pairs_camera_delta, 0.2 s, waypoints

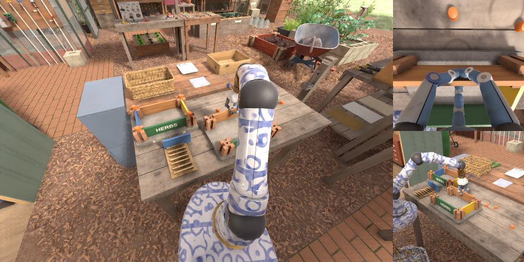R 214 -128 804, -2 57 82, 99 12 -5, 5, tips 0 -4 146, 5 4 145, -17 11 146. Base. Camera 642, 0 -64 -77

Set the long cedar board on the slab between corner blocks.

position x=+1 y=+13 z=+16 rotation rx=+0.0 ry=-0.4 rz=+0.4 grip=+14 thumb thumb_x=+0 thumb_y=+21 thumb_z=-15 index index_x=-25 index_y=-16 index_z=-21 middle middle_x=+28 middle_y=-17 middle_z=-20 | base forward=+0 left=+0 turn_left=+0.0
